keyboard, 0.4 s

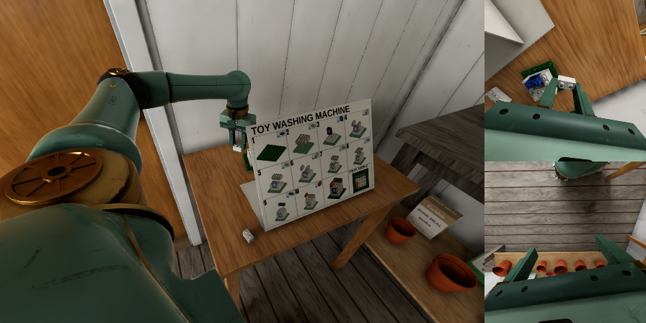R 400 331 -81, 0 100 0, -57 0 82, 110. L -13 435 574, 1 100 1, -92 1 40, 30. Base. Head 55 42. Camera 1296, 0 67 74, 100 0 0

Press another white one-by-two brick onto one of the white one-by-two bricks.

L> d43 r13 w10 e27 x10
